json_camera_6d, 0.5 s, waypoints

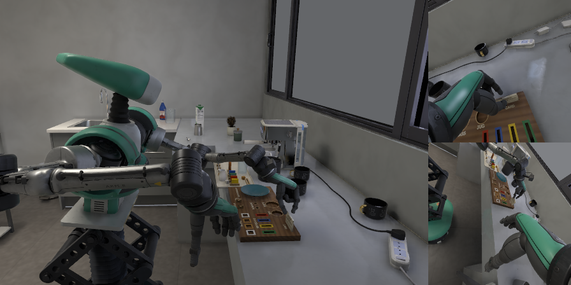R -12 213 583, -1 97 25, 45 -22 87, 96, tips 15 -12 123, 21 106 124, 4 106 125, -13 107 122, -28 104 102. L 258 233 957, 7 100 -3, -98 6 -18, 6, tips 15 -32 125, 16 -62 125, 7 -44 72, -10 -40 65, -22 -39 59. Base. Camera 1395, 1 -97 -25
{"right": {"position": [-0.012, 0.213, 0.583], "rotation": [-0.893, -0.122, 0.432, 0.449, -0.220, 0.866], "gripper": 0.096, "thumb": [0.015, -0.012, 0.123], "index": [0.021, 0.106, 0.124], "middle": [0.004, 0.106, 0.125], "ring": [-0.013, 0.107, 0.122], "little": [-0.028, 0.104, 0.102]}, "left": {"position": [0.258, 0.233, 0.957], "rotation": [0.182, -0.040, -0.983, -0.981, 0.062, -0.184], "gripper": 0.006, "thumb": [0.015, -0.032, 0.125], "index": [0.016, -0.062, 0.125], "middle": [0.007, -0.044, 0.072], "ring": [-0.010, -0.040, 0.065], "little": [-0.022, -0.039, 0.059]}, "base": [0.000, 0.000, 0.000]}

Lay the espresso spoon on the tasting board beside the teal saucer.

{"right": {"position": [-0.012, 0.213, 0.584], "rotation": [-0.893, -0.122, 0.433, 0.449, -0.220, 0.866], "gripper": 0.096, "thumb": [0.015, -0.012, 0.123], "index": [0.021, 0.106, 0.124], "middle": [0.004, 0.106, 0.125], "ring": [-0.013, 0.107, 0.122], "little": [-0.028, 0.104, 0.102]}, "left": {"position": [0.192, 0.160, 1.126], "rotation": [0.159, 0.042, -0.986, -0.986, 0.068, -0.155], "gripper": 0.006, "thumb": [0.015, -0.032, 0.125], "index": [0.015, -0.061, 0.125], "middle": [0.007, -0.044, 0.073], "ring": [-0.010, -0.040, 0.066], "little": [-0.021, -0.039, 0.059]}, "base": [0.000, 0.000, 0.000]}
